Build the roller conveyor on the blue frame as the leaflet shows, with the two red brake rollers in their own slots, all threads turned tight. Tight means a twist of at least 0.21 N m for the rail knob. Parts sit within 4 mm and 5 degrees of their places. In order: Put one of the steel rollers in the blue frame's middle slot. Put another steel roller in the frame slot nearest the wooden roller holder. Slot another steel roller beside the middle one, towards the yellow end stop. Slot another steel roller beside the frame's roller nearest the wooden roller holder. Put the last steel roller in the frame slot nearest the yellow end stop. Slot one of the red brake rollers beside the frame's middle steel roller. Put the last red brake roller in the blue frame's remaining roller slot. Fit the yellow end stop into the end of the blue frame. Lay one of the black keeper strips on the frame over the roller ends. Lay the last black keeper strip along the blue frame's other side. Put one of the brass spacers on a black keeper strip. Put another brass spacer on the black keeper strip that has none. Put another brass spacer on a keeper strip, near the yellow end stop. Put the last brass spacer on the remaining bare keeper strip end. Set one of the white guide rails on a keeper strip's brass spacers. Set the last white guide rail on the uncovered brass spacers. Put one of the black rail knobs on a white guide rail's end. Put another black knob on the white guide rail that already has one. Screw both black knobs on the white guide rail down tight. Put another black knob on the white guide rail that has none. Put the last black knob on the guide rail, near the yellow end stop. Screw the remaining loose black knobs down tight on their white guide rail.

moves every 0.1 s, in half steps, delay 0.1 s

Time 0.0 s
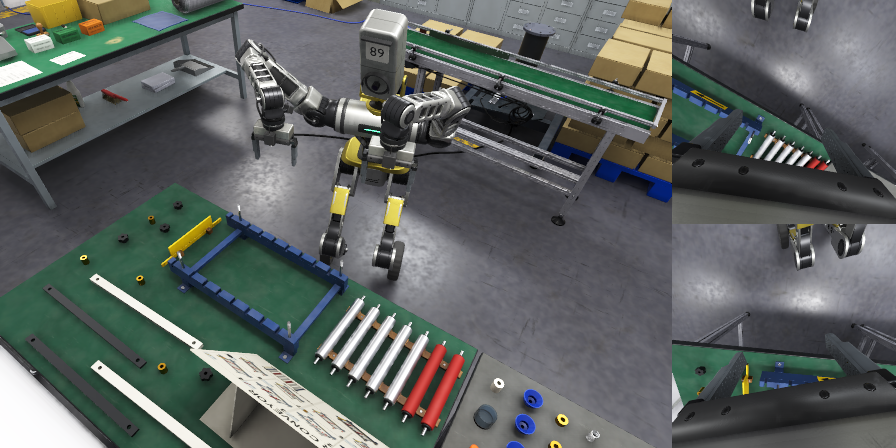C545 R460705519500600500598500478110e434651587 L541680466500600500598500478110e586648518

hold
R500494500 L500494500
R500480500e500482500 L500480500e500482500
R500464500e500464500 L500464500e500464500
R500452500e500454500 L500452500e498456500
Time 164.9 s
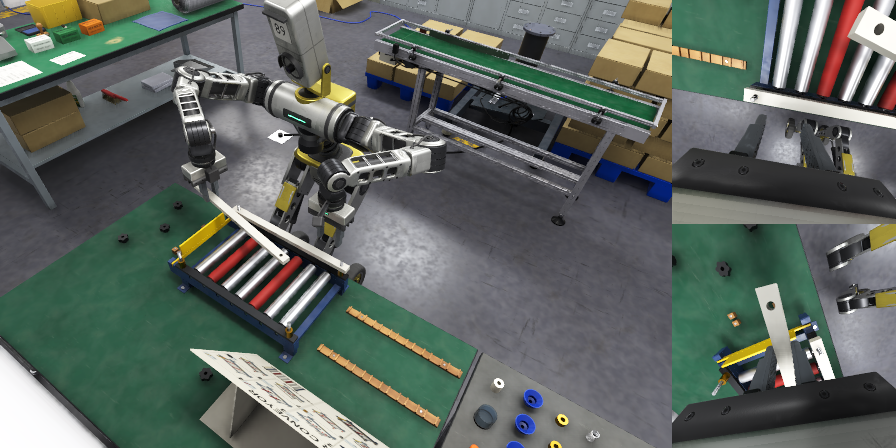C545 R417709473500600500567500574021e392656540 L505709438500600500416500554048e567661475

B558502538
B552502534
B542502527
B530501520
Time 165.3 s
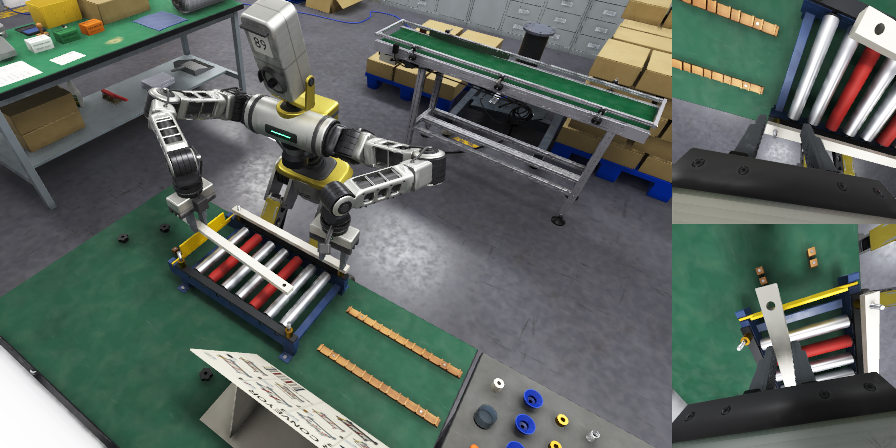C545 R417709440500600500558500582021e383657502 L508709417500600500410500544048e565661460

B516500511
R500498502 L498498502
hold
R500498502 L500498502
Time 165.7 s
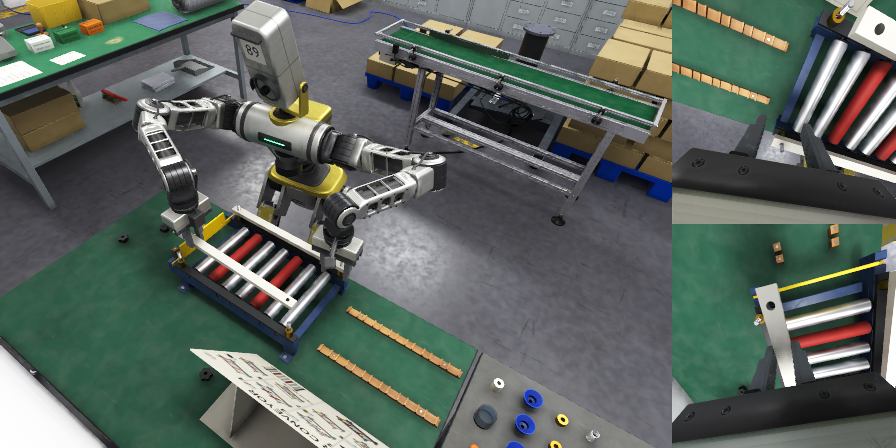C545 R417709434500600500555500583021e382657496 L509709412500600500409500541048e564661458

hold
hold
R501506478498500498500
R502512455497498495500
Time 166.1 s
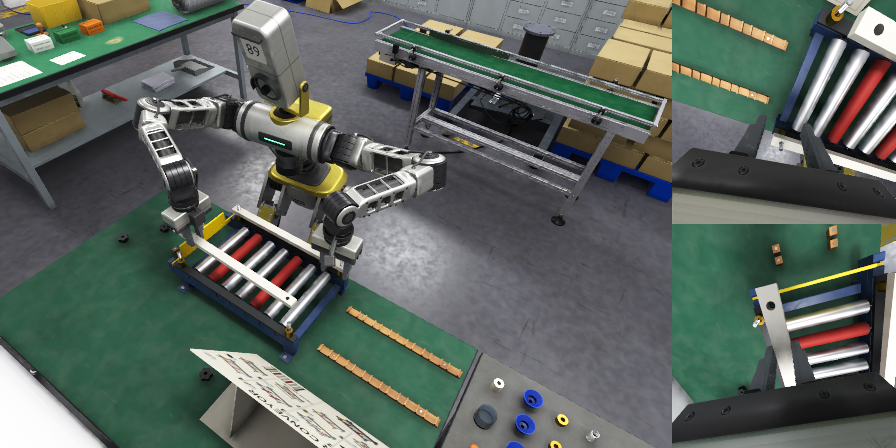C545 R417709434500600500555500583021e383657496 L509709413500600500409500541048e565661458

R504516448495498495500
R503514451495498495500
R501516469
R501518488
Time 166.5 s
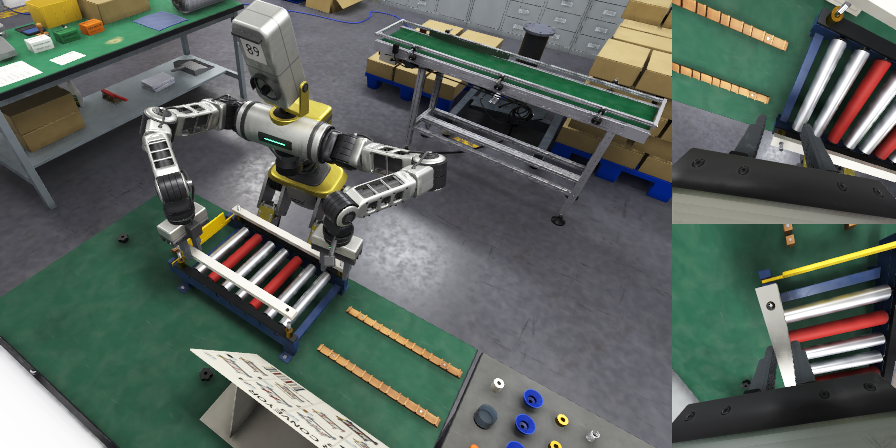C545 R418712423503600498554500584021e389662491 L509709413500600500409500541048e565661458

R500516498
R500510500
R500508500
R500508500
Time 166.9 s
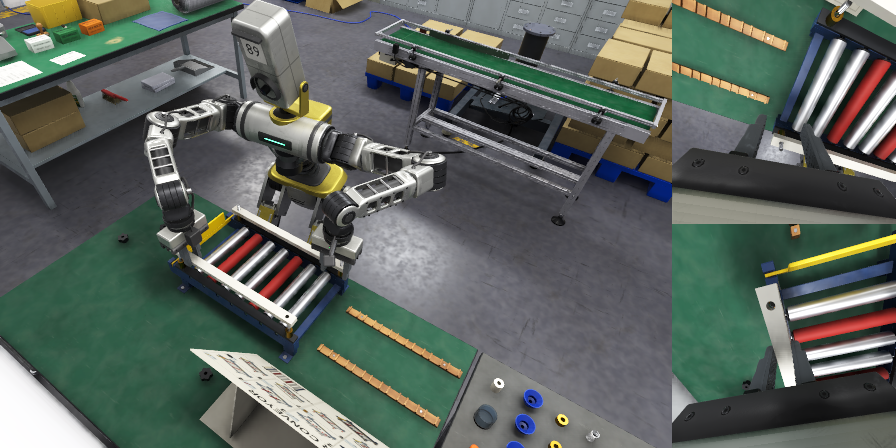C545 R417715422503600498554500584021e388663490 L509709413500600500409500541048e565661458

R500510500
R502510500
R502506500
R500502500
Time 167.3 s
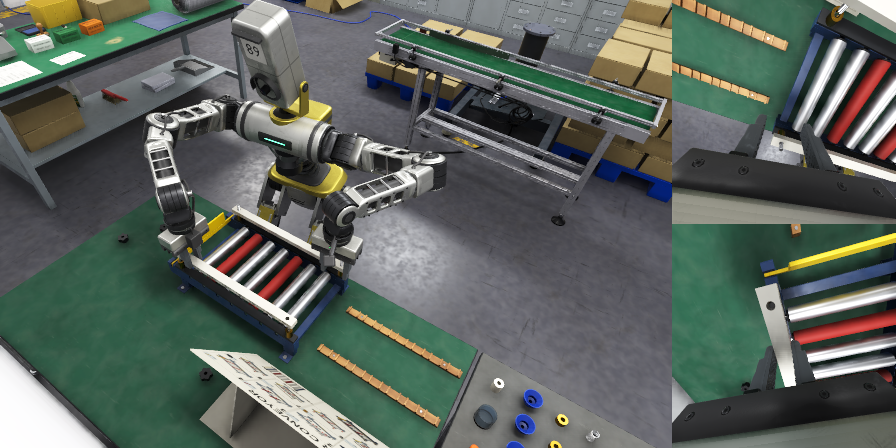C545 R418718423503600498554500584021e388664490 L509709413500600500409500541048e565661458

hold
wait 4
R502498502
hold
hold
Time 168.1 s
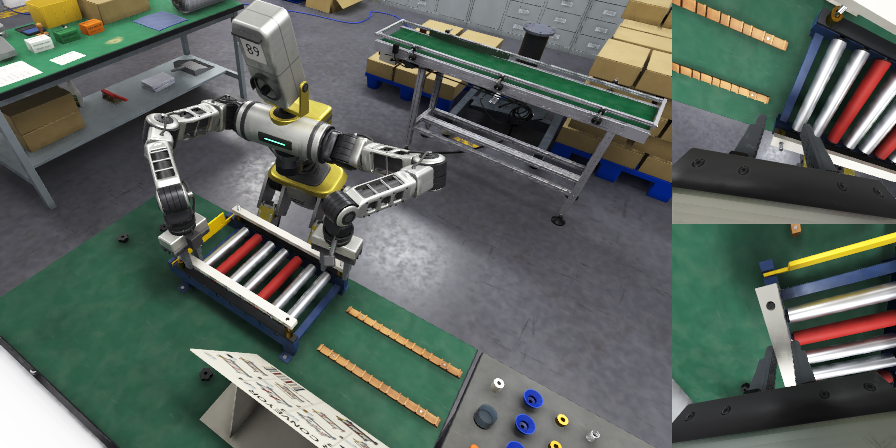C545 R418718423503600498554500584021e388664490 L509709413500600500409500541048e565661458

hold
R500500500502500500500
R500502500503500503500
hold
R500502500500500502500
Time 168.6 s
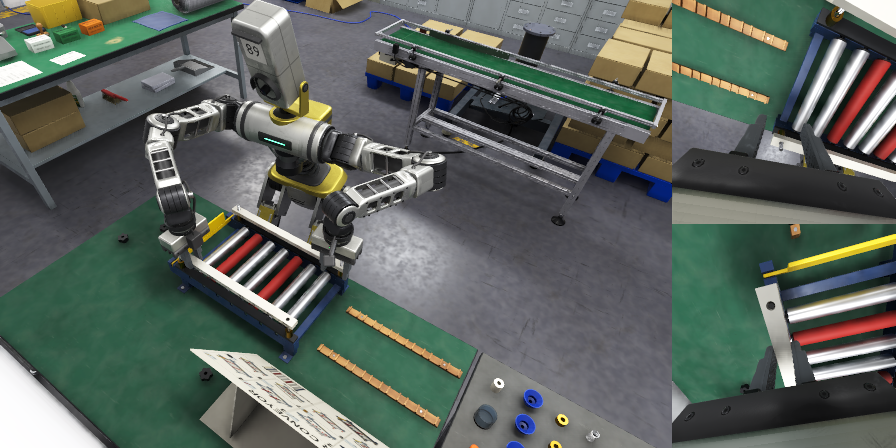C545 R418718423502600499554500584021e389664490 L509709413500600500409500541048e565661458

hold
R502498500
R502498500500498500500
hold
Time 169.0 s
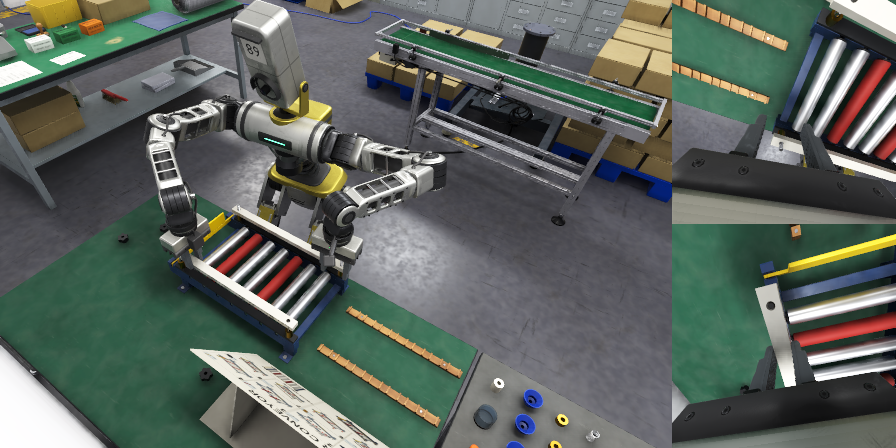C545 R418718423501600499553500585021e389664490 L509709413500600500409500541048e565661458

hold
R502500502500498498500
R500506502500498500500
R500510500500500500500
R500508500
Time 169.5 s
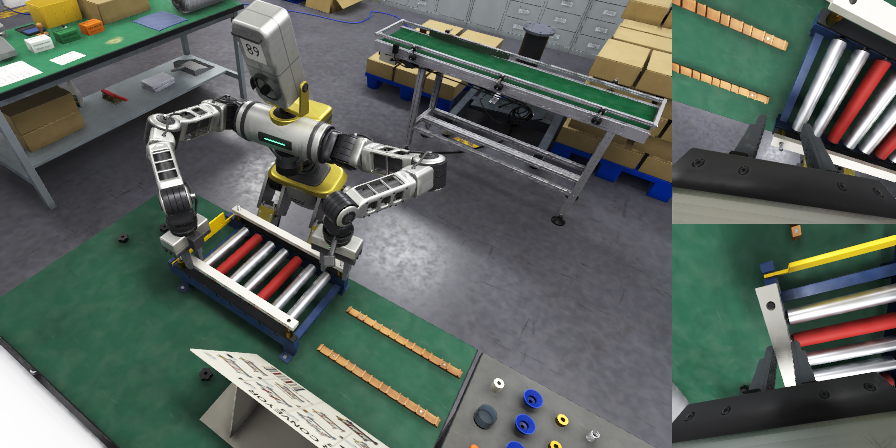C545 R418719423500600499553501585021e389665490 L509709413500600500409500541048e565661458

hold
R500500500
hold
R500502500
R500510500
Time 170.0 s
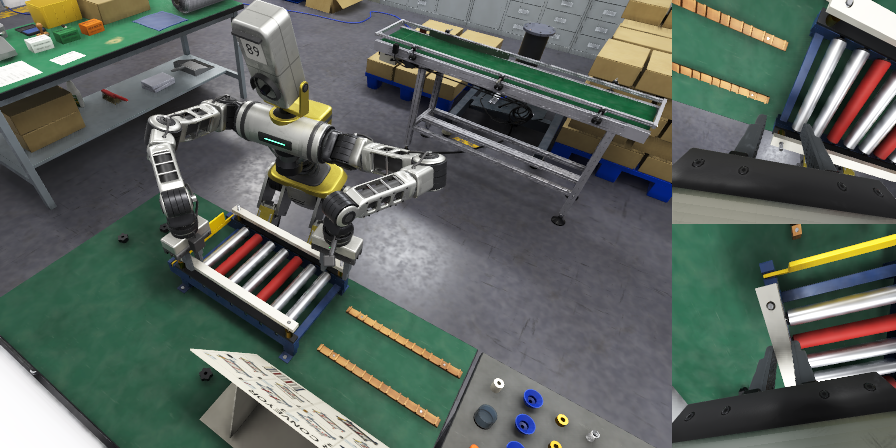C545 R418720423500600499553500585021e389665490 L509709413500600500409500541048e565661458

R500522500
R500524500
R500520500
R500512500
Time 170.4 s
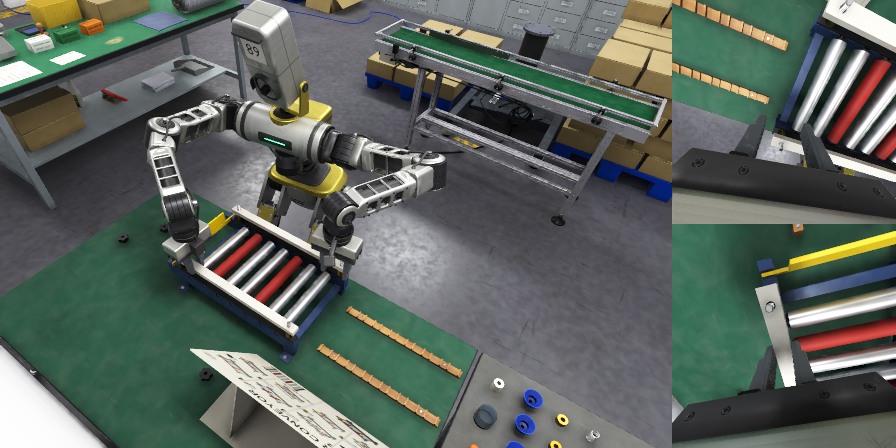C545 R418724423500600499553500585021e389667489 L509709413500600500409500541048e565661458

hold
hold
R502502500502500502517
hold
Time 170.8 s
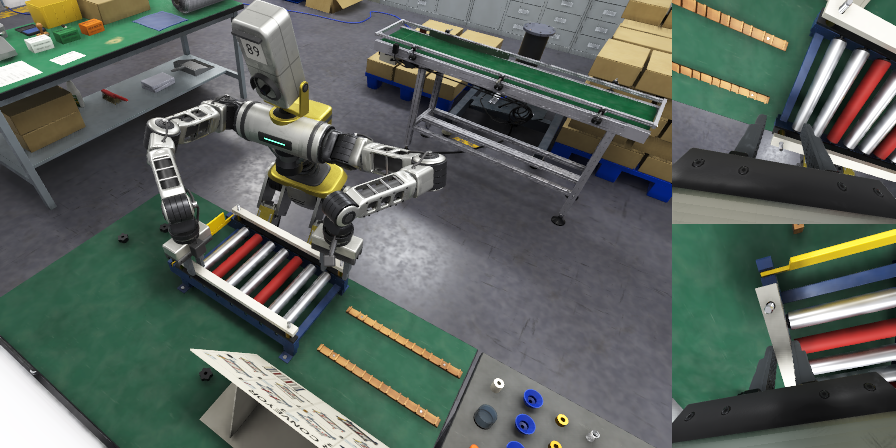C545 R418725423500600499553501585026e389667489 L509709413500600500409500541048e565661458

hold
hold
R497492503 L493500503
R488462509500492500500 L463500520498508502500
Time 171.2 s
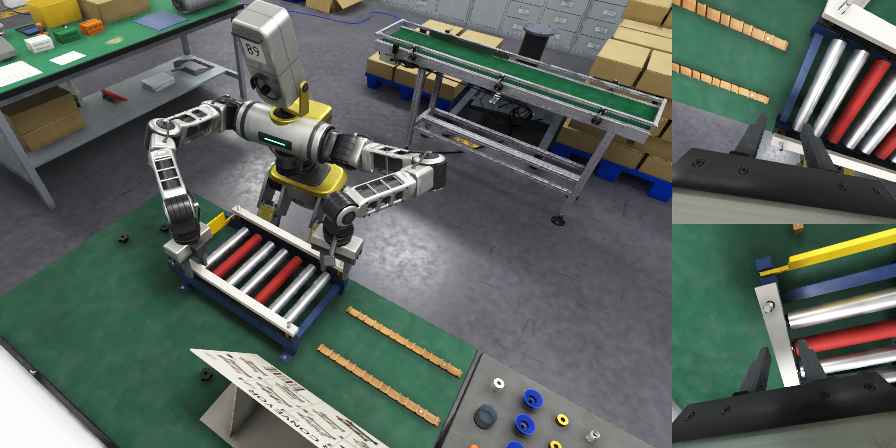C545 R418725423500600500553500585038e389667489 L509709413500600500409500541048e564661458

R475432521500482500500 L428502539495516503500
R447430545500466500500 L404506554491522504500
R421444570500452500500 L392512560490526506500e457472480
R405462583502438498500 L387514563490532506500e450468478
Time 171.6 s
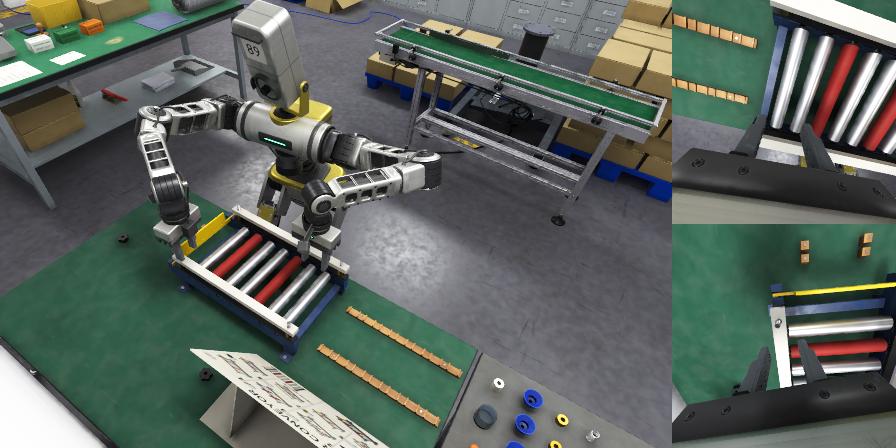C545 R407711432500600499532501595038e377659498 L490710423497600495416500554048e558657455

R401474584502430500500 L387514567490536508500e443468479
R399486582502424500500 L390512569490538510500
R399494584502420500500 L389506573489540512500
R397502583502418500500 L391502576491542514500
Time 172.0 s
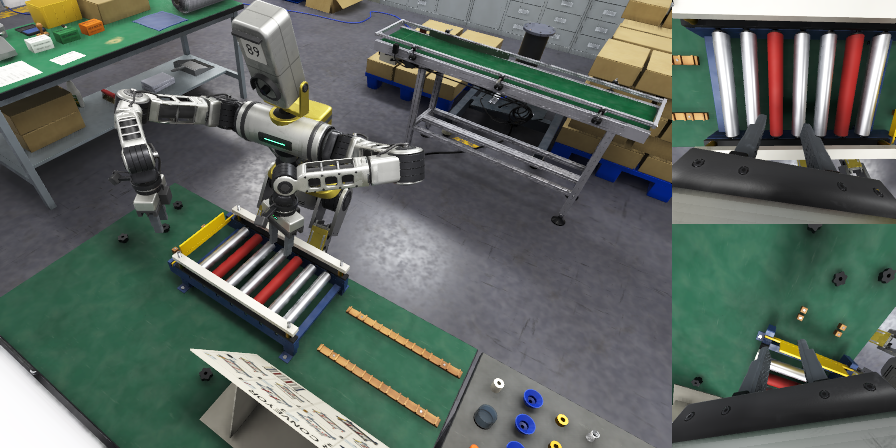C545 R386708450500600500478500598038e358660516 L467712438488599489434501575048e544651450

R397506583500418500500 L392500578490544516500e427476486
R399504584502422500500 L392498578492546517500e425476489
R402500587502426500500 L391496582492546517500
R404494589502432500500 L393500582494546517500
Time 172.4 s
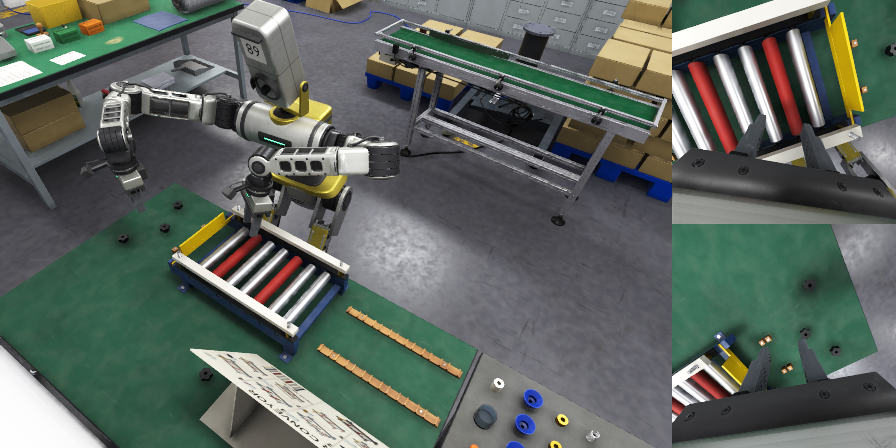C545 R365708469500600500428500570038e346666537 L444712455474596489462500593048e528646448

R410490590500442500500 L395504585496546520500
R423498577500458500500 L395510585498546520500e411504496
R441508561502474500500 L395518583498546518500e406510499
R468510534502488500500 L396528579498544518500e402522500
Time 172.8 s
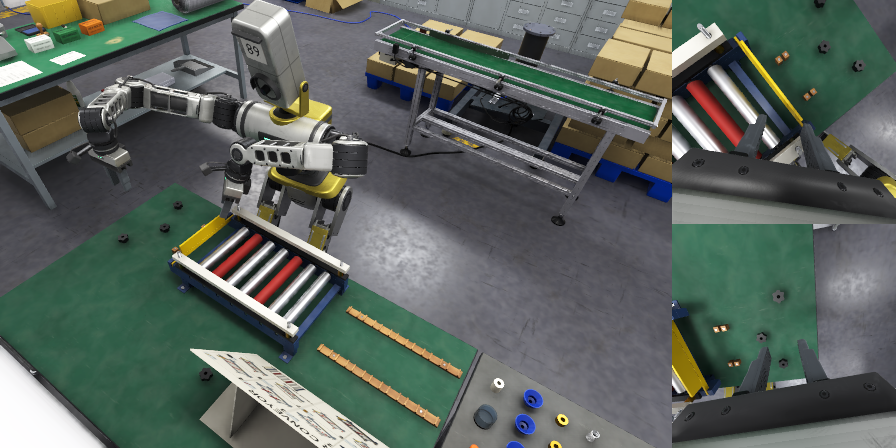C545 R349708485500600500410500543038e342672555 L422715474460592498495500600048e508647447

L396538579500542518500e401534502
L401546576502538517500
L404554573503536515500
L406562571503532513500
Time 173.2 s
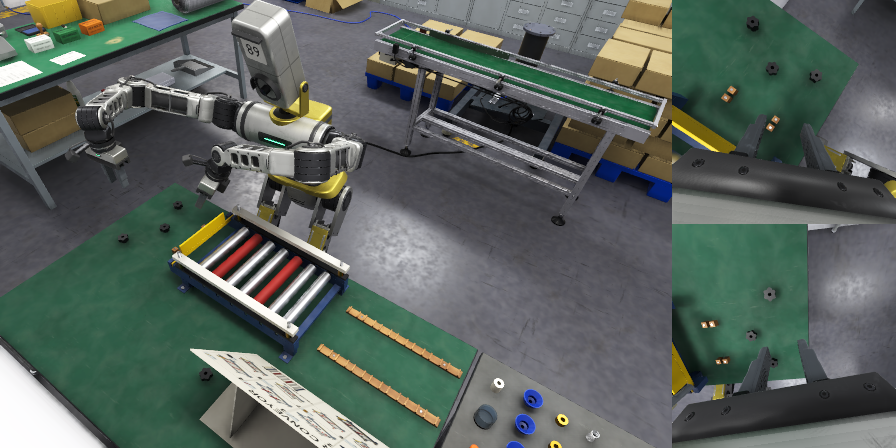C545 R347709487500600500409500542038e342673556 L401724491452587512524500597048e487656449

L411566566503530513500
L428564554502524511500
L449558536502516509500
R500500500 L474536517
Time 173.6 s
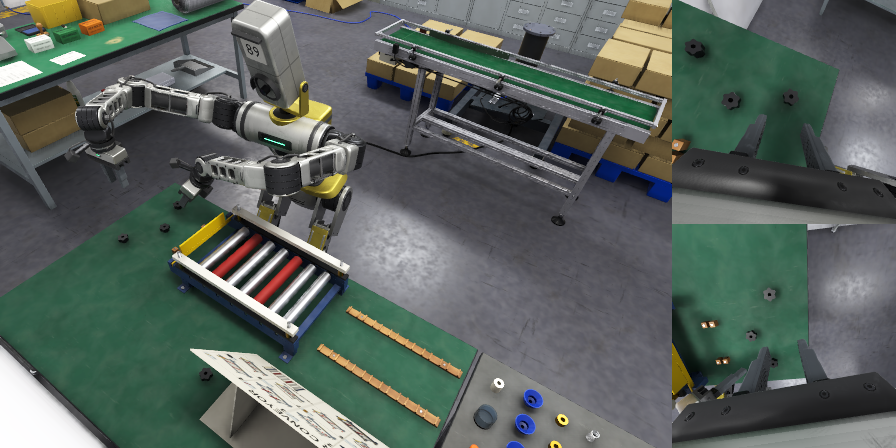C545 R347709487500600500409500542038e342672556 L387736502449583522539500592048e474666452

L491514504500502502500
hold
hold
L473516512
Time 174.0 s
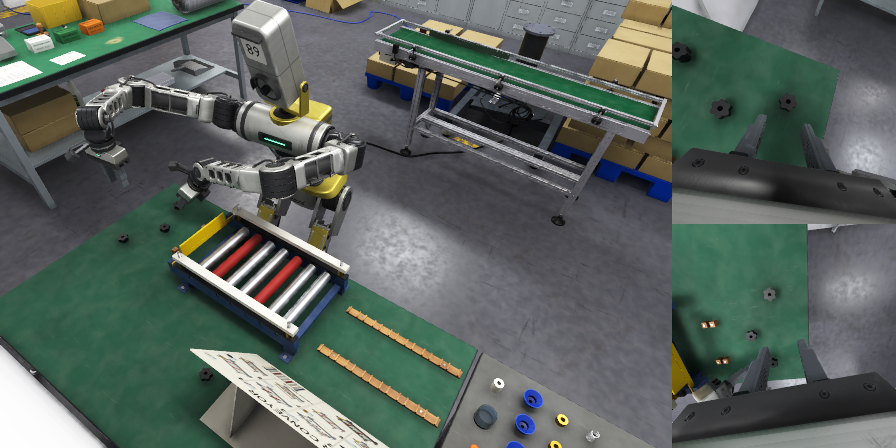C545 R347709487500600500409500542038e342672556 L385740504449582523541500591048e471670453

L449534527e450524538
L446548529
L461548518
L480534508
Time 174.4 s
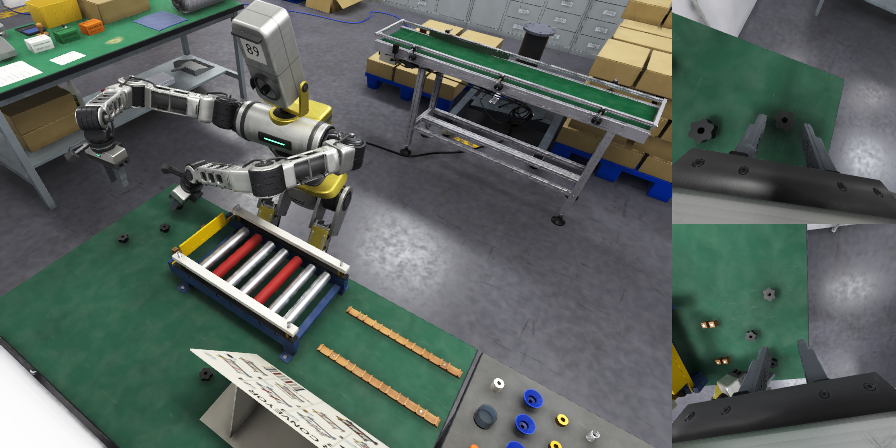C545 R347709487500600500409500542038e342672556 L376747509449583524541500591048e463675459

L491514504e495520503
Le500512498
hold
hold
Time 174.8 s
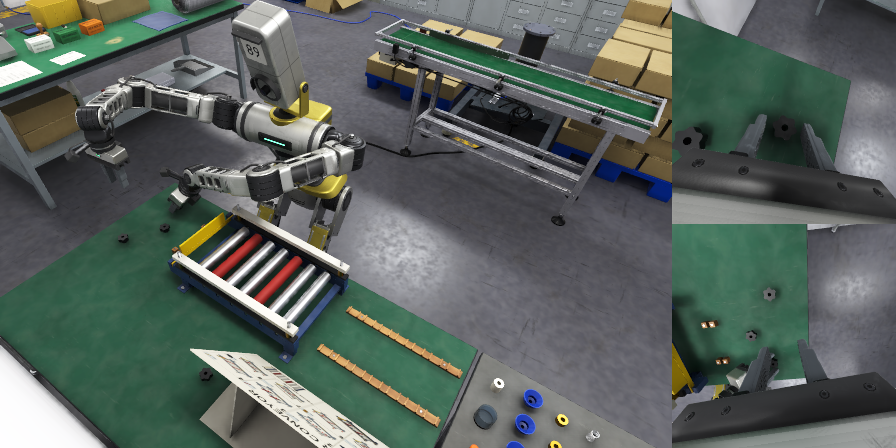C545 R347709487500600500409500542038e342673556 L374750509449582523541500591048e461680461

L500500498498500500460
L500500498498500500460
L500500500500500500466
hold
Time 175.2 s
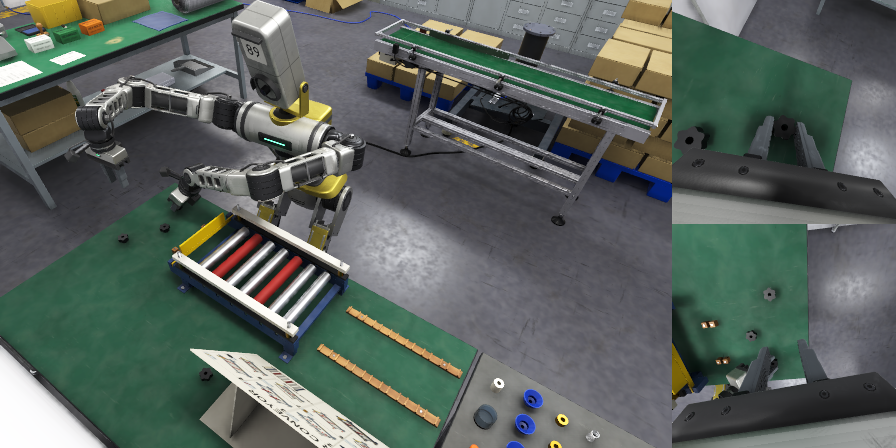C545 R347709487500600500409500542038e342673556 L374750509449583523541500591029e461680461

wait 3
R493528484500472500510e500500492 L514464491
R487556468500444500500e500504484 L533428479
R486566462500430500500 L560414462500492500500
R488560464500424500500 L580420453500482500500
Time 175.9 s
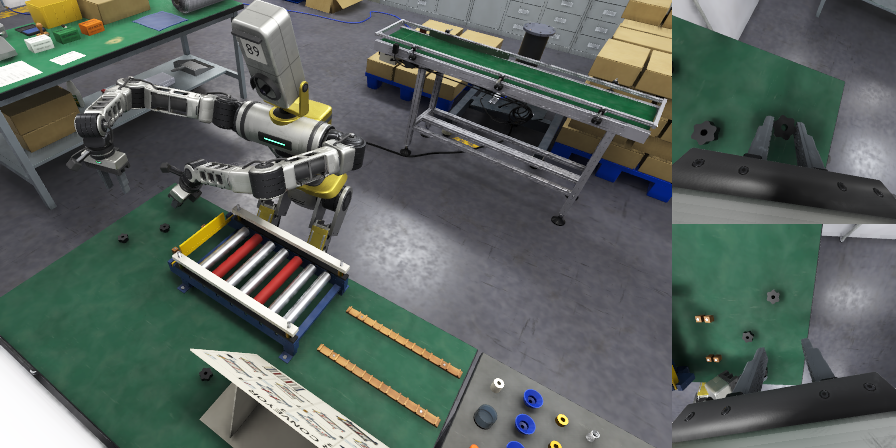C545 R345716483500600500401500517048e342674553 L379740506448582523540500591029e468671456

R489558467500420502500 L591424443500462500500
R489558469500422502500 L595430435500442498500
R488562471500430500500 L598438430500428498500
R490560473498442500500 L599444424500418500500
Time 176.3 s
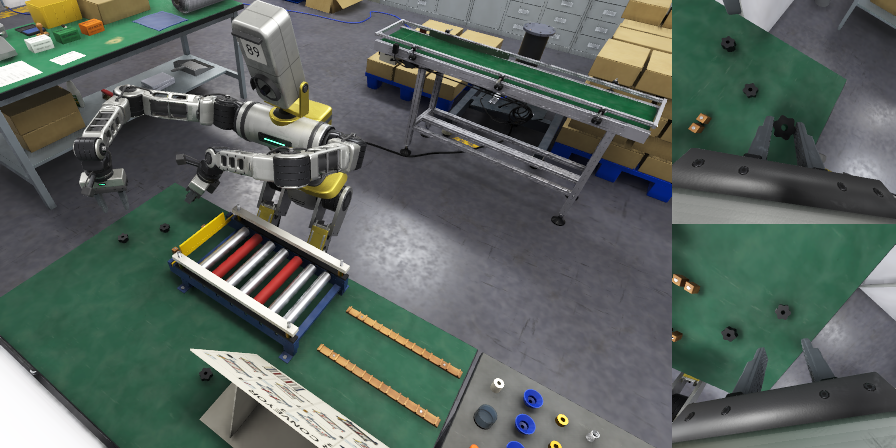C545 R343727476499600501406500467048e342676548 L396726495444582508515500599029e482657451

R494538482498466500500 L602454419500410500500
R497512495500488500500 L607460416500404498500
L612468413500398498500e553448520
L614476411500392498500e544454522
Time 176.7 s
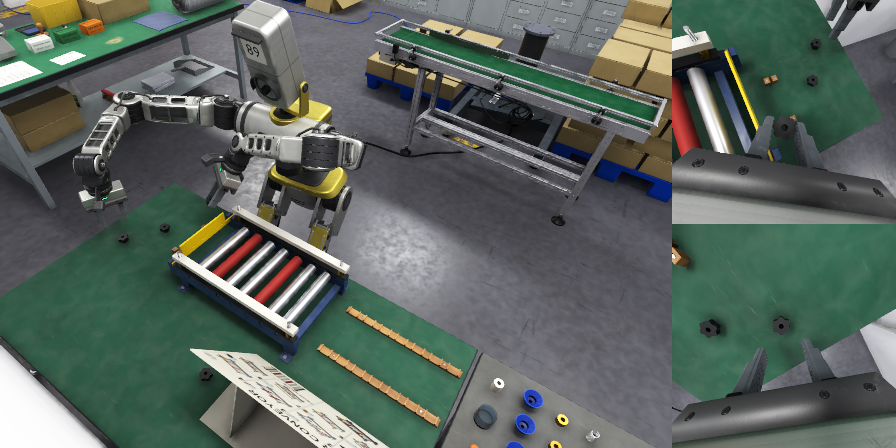C545 R342736473500600500418500442048e342679544 L418716478450582474454500589029e498644451

R500500500 L617484410500390498500e538464521
L620488412500388498500
L623488417498388498500
L626486424498390498500
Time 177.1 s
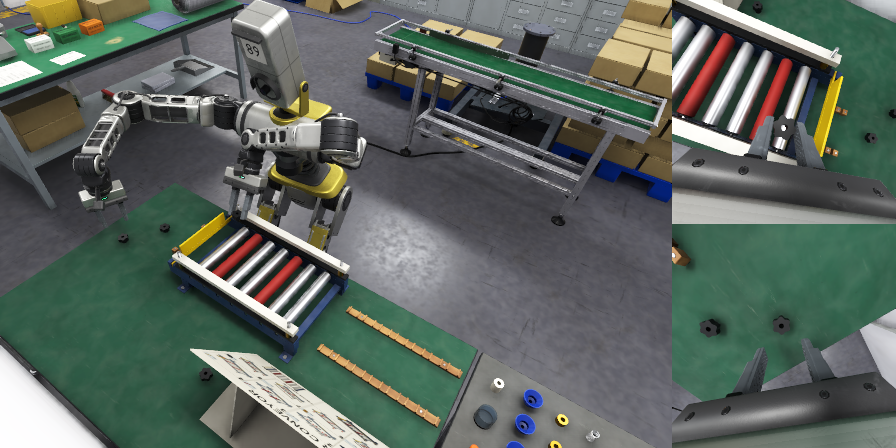C545 R342736473500600500418500442048e342679544 L445711457488583445402499520029e510636455

L628486431498394500500e552494504
L631486439500396500500e559498503
L630484450500402498500e567502503
L631484456500408498500e575510503
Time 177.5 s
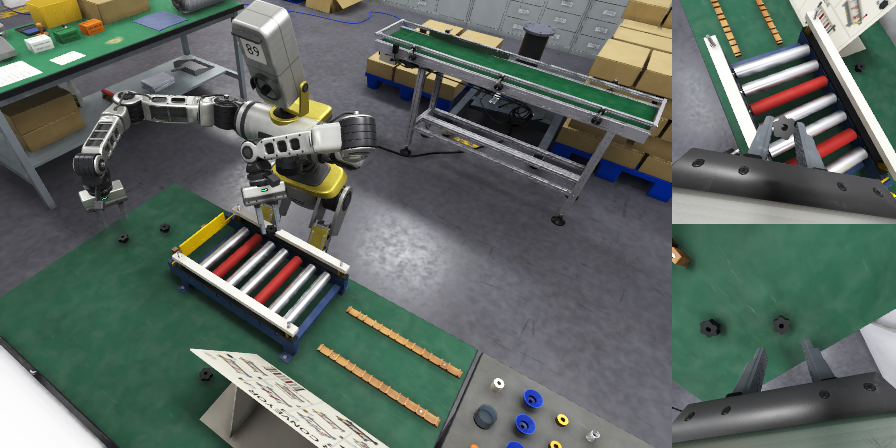C545 R342735473500600500418500442048e342679544 L472708443529583453416499446029e523636455

L632486460500418498500e585516505
L627488465500426498500e586520509
L607502471500442498500
L583516478500460498500
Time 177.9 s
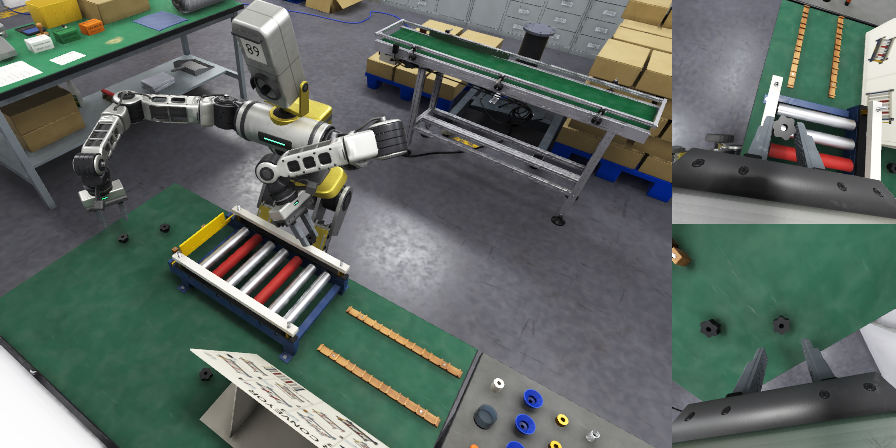C545 R342736473500600500418500442048e342679544 L499706434550583477458500409029e541640457

L546514488498478498500
L517504496
hold
L500500500
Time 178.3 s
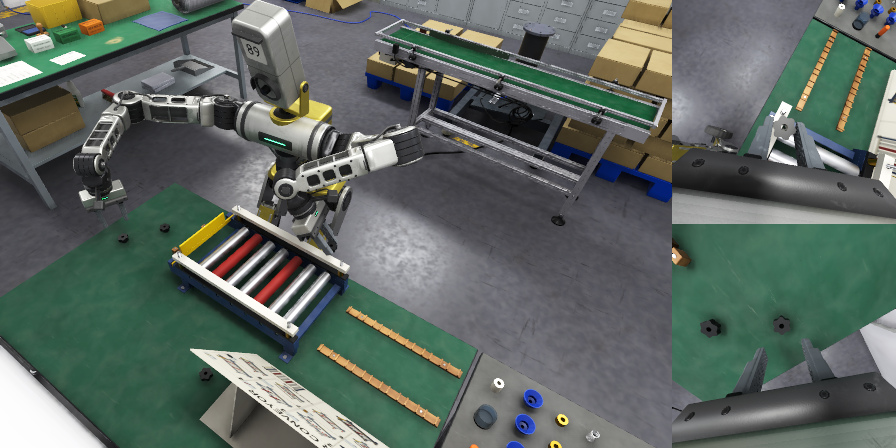C545 R342736473500600500418500442048e342679545 L507708432554583484471500404029e545642457

R503506497 L504504499
R511532486 L528520492
R518560475498498500500 L551536485
R515570481 L540534486
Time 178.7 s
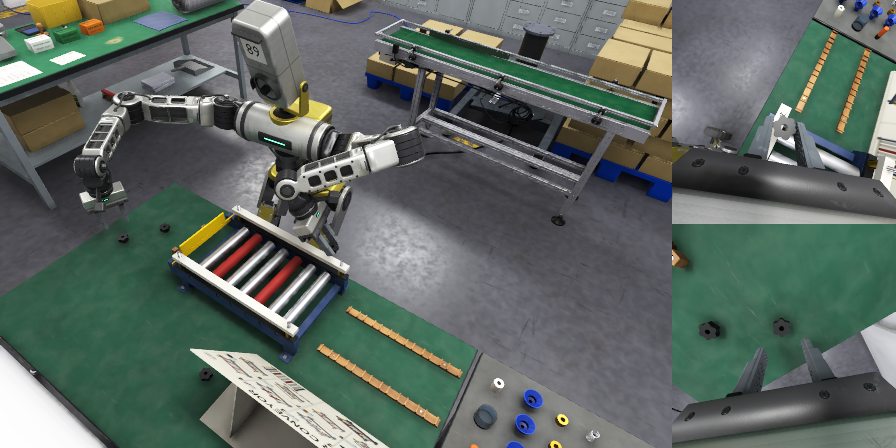C545 R343740471500600500418500442048e343681542 L511711431554583484471500404029e550646457

R506564493 L515520495
R500542500e501506496 L500510500
R498518500500500500460 L498510500
R498502500500500500460 L500512500
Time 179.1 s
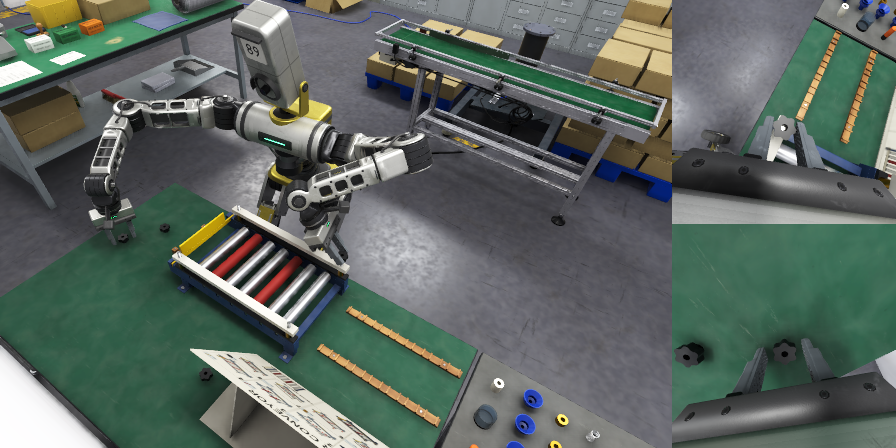C545 R344751469500600500419500442043e343683540 L514715430554583484471500404029e551647456

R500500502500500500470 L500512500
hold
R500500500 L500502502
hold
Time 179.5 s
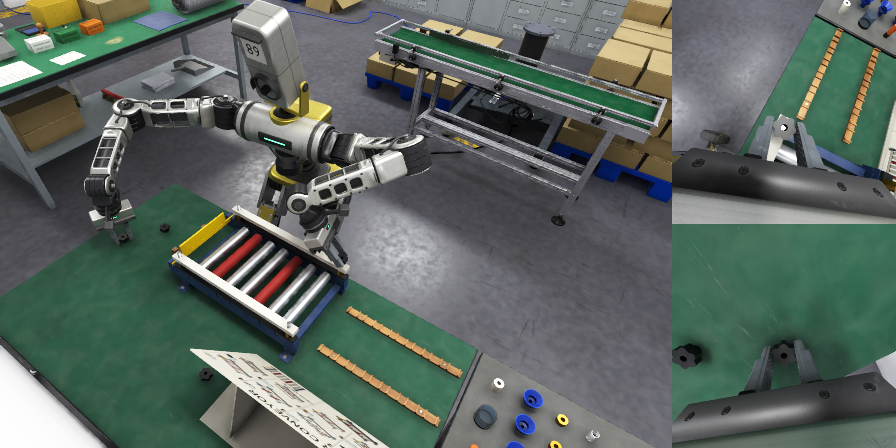C545 R344751469500600500419500442029e343683540 L515717430554583484471500404029e551648456

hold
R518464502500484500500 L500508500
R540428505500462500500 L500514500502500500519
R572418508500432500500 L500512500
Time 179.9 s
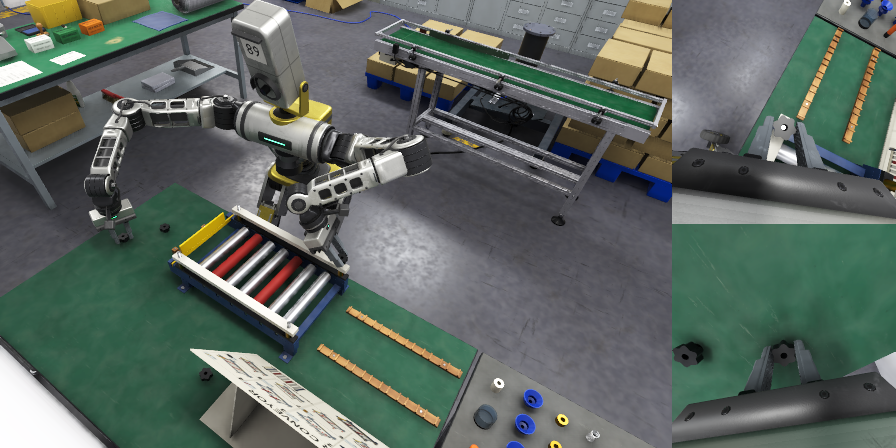C545 R346749469500600500421500438029e343682540 L515717430554582483471500404029e551648456

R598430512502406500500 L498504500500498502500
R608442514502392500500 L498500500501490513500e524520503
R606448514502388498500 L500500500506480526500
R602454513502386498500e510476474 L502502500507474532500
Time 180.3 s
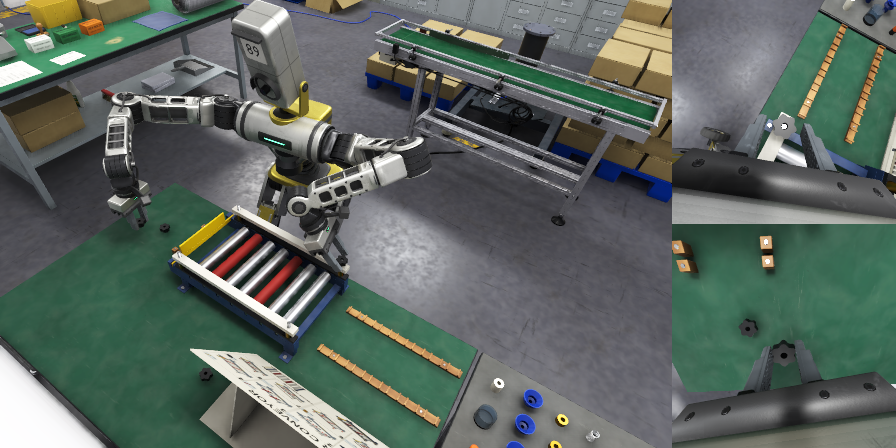C545 R367732472499600500483500401029e344677539 L514719430549586488476500403048e555652456

R600460512500384498500e513474468 L500502500505472532500e550544513
R595464513500384498500 L500502502503472531500
R594466511502386500500 L500504500501472531500
R594466511500386500500 L498502500499474533500
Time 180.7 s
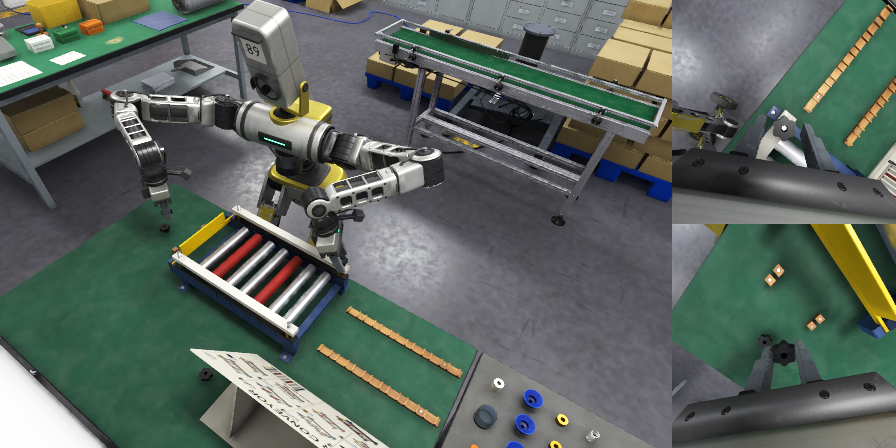C545 R388723474500600500563500423029e347672531 L514719430529596499496500400048e566661460

R596466511500386498500e526478448 L498502500499474533500e544556524
R599466514500384500500e533476444 L498502502497472532500
R606462514500386500500e544476434 L500502500495474530500
R611460515502388500500e554476426 L498500500496484518500
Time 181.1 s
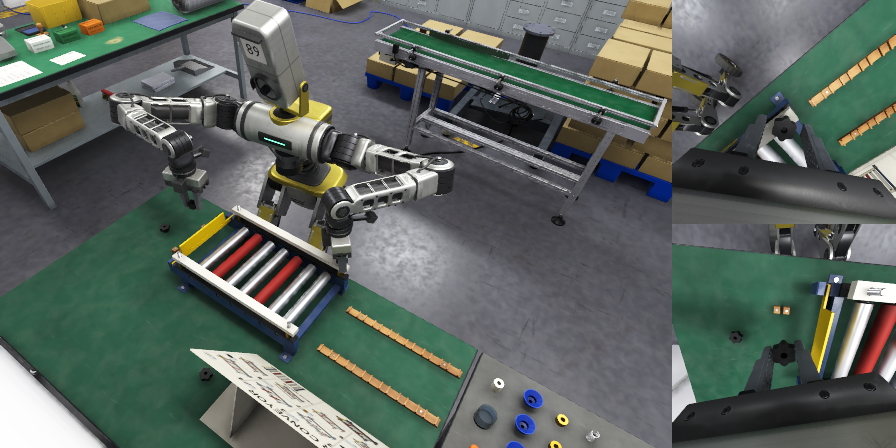C545 R406717476499600500599500486029e351668523 L514720430508600501514500401048e573669464

R616460514502396498500e564476424
R604474513500416498500e564482435 L500500500500500500500
R582490510500442498500
R546498506500470498500 L500500500
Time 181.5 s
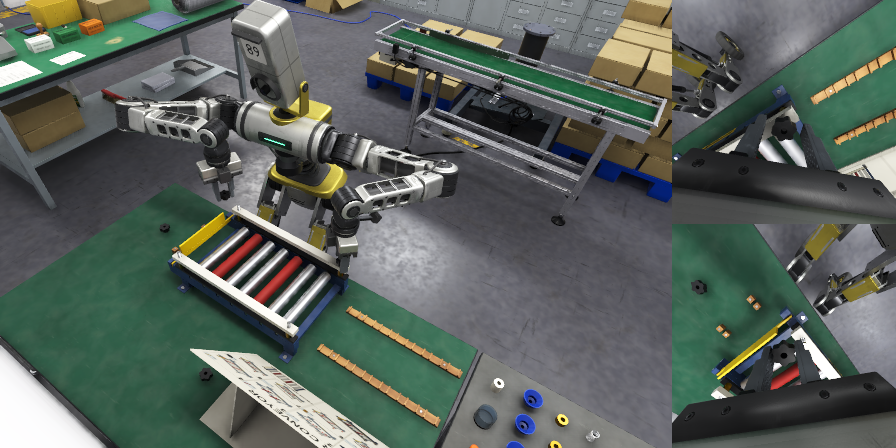C545 R432709479499600500579500562029e367663505 L514720430500600500521500402048e576673466

R516500502500490500500
hold
hold
hold
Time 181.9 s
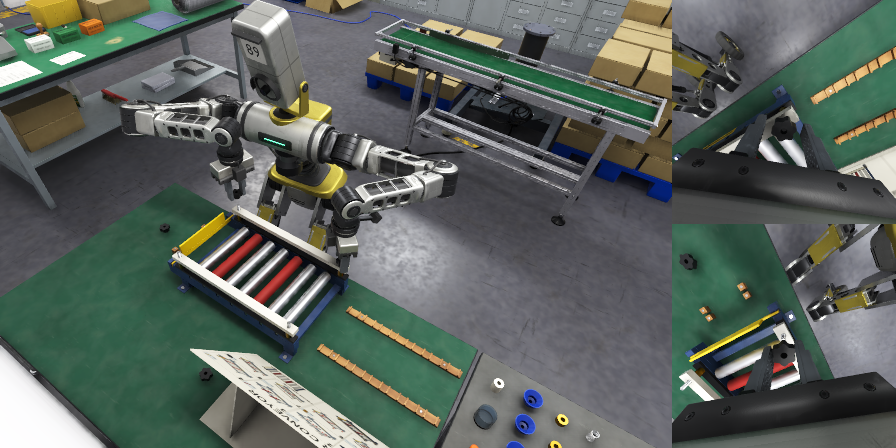C545 R436709480499600500573500568029e368663503 L514720430500600500521500402048e576673466

hold
R500520498500500498500
R500536498
R498534498
R498520500498502500500
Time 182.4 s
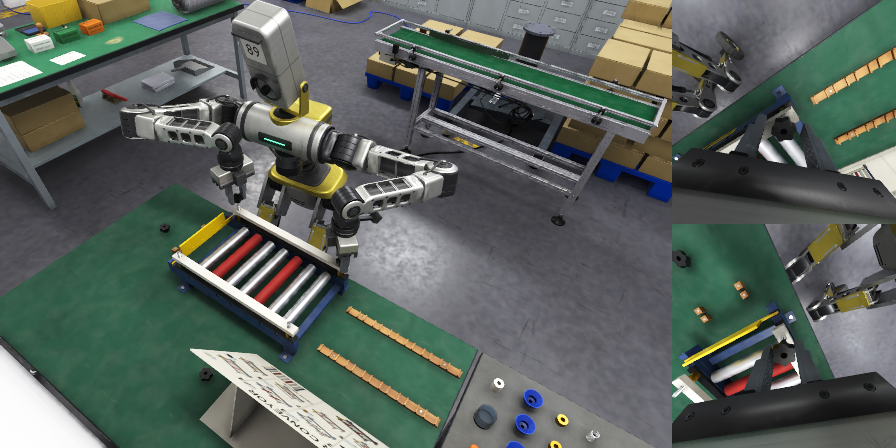C545 R435714479500600501573500568029e368666503 L514720430500600500521500402048e576673466

R500512500
R500510500
R500512500
R500512500
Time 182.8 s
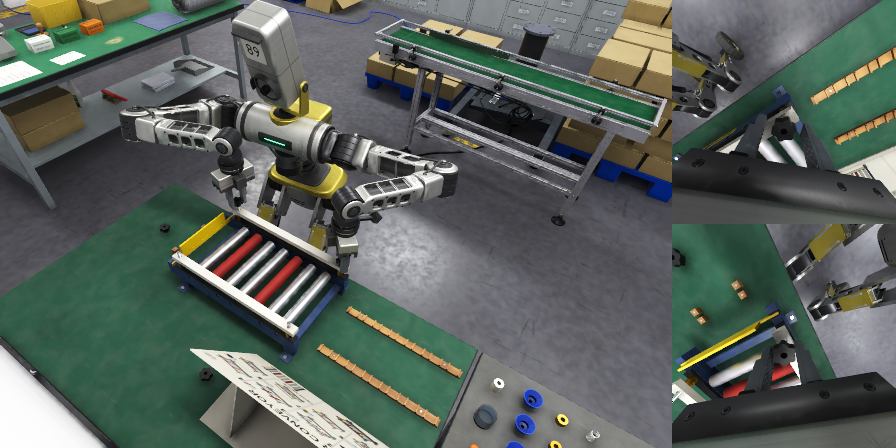C545 R435717479500600500574500568029e367668503 L514720430500600500521500402048e576673466

R500508500
hold
hold
hold
R500508500500548500500 L500500500500550500460
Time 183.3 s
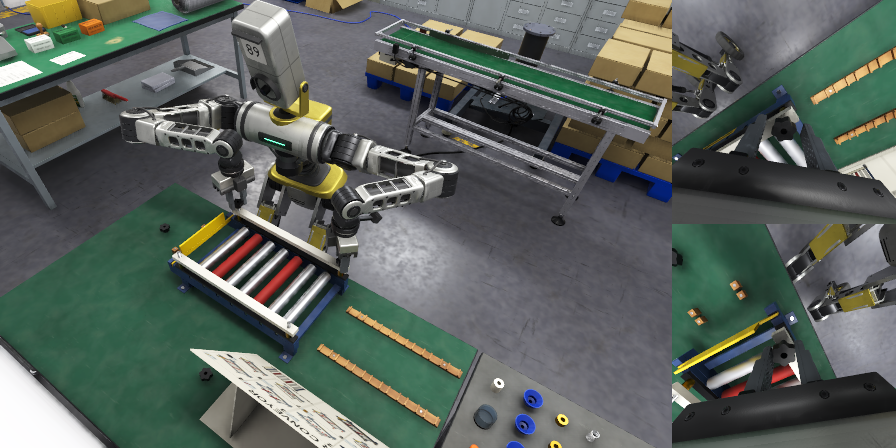C545 R435718479500600500574500568029e367668502 L514720430500600500521500402048e576673466

R500514500500598500500e501484504 L500500500500600500460
R500510500500620500500e503474507 L500500500500620500460
R500504500500622500500e502472509 L500500500500620500500
R500502500500622500500 L500500500500622500500
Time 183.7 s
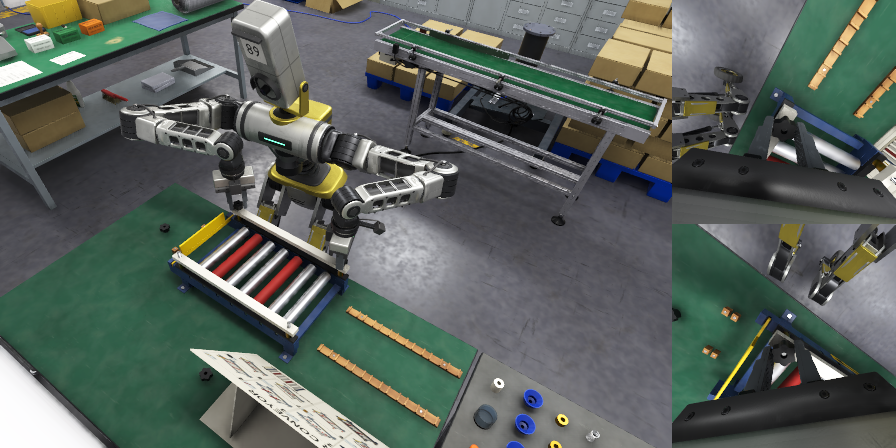C545 R436720479500600500600500506029e368664504 L514720430500600500454500411030e576673466

R500502500500622500500 L500500500500622500500
R500502500500622500500e506472508 L500500500500622500500
R498502500500622500500 L500500500500622500500
R498502500498622500500 L500500500500622500500
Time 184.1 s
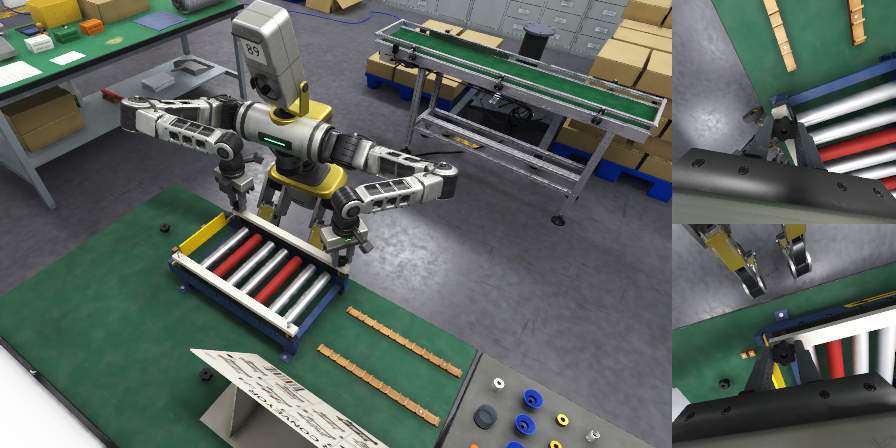C545 R435720479500600500567500425029e369658505 L514720430500600500402500481030e576674466

R498502500500622502500e510468509 L500500500500622500500e498498502
R498502500500622502500 L500500500500622500500
R498502500500622502500 L500500500500622500500
R498502500500622502500e514466511 L500500500500622500500
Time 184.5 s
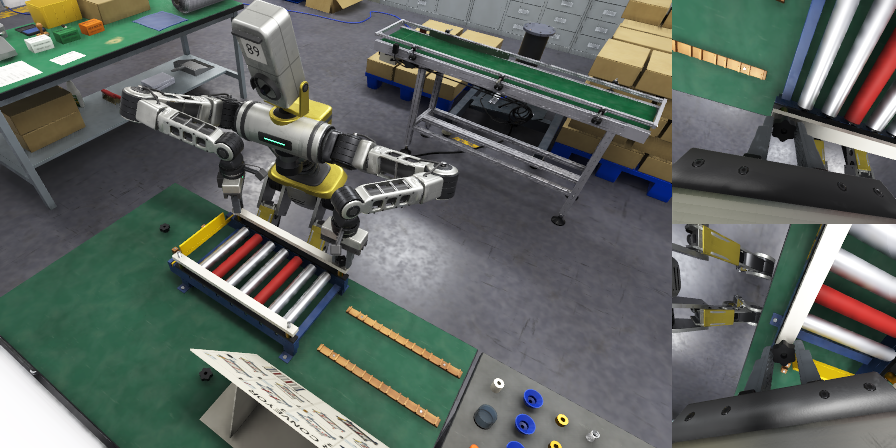C545 R435720479499600500494500400029e370653507 L514720430500600500417500556030e576674466

R498502500500620502500 L500500500500622502500
R498502500500620502500 L498500500500622500500
R498502500500622502500e522462513 L498500500500622500500e500496500
R498502500500622502500 L498500500500622500500
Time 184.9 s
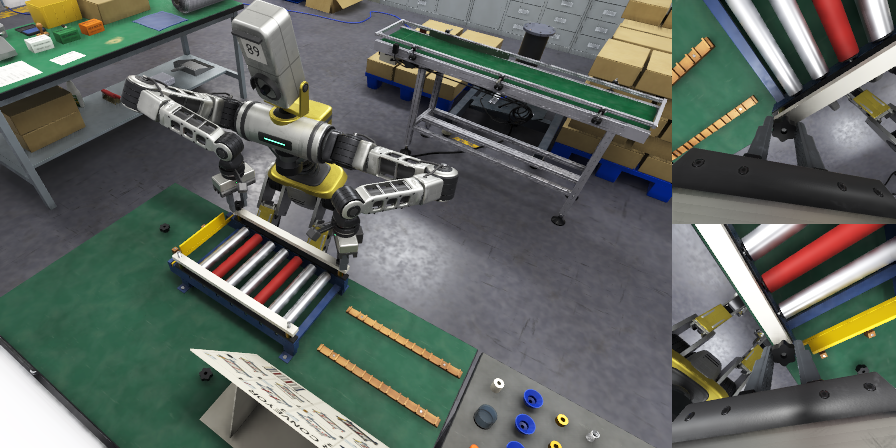C545 R435720479500600501413500451029e374645510 L514720430500600500503500600030e576675466

R498502500500622502500 L500500500500622500500
R498502500500622502500e529462517 L500500500500622500500
R498502500502622502500 L500500500500622500500
R498502500502622502500 L500500500500622500500e498498500
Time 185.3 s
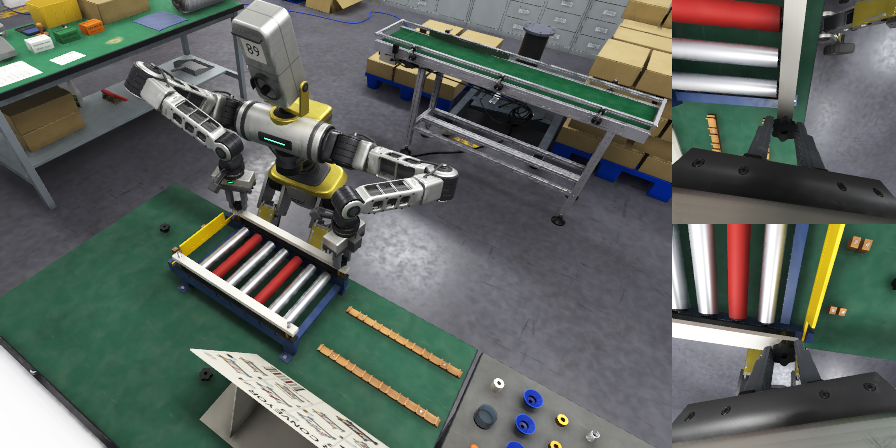C545 R436720479500600500408500538029e379637514 L514720430500600500580500560030e576676466

R498502500502622502500 L500500500500622500500
R498502500502620502500e545458520 L500500500500622500500
R498502500502604502513 L500500500500604500512
R498502500502522500500 L500500500500522500500
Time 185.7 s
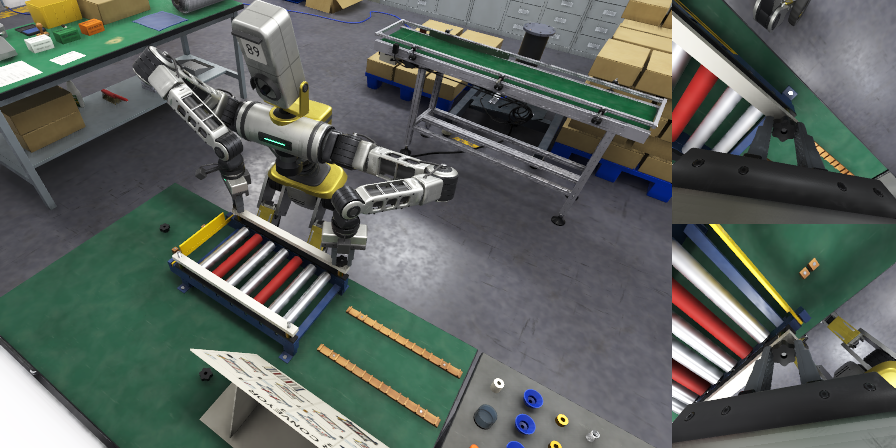C545 R436720479501600500471500596029e387628518 L514720430500600500597500476030e576676466

R500502500502432500500 L500500500500432500500
R500500500500388500500 L498500500500388500500e502494502
R500500500500380500500 L500500500500378500500
R500500500500378500500 L500500500500378500500
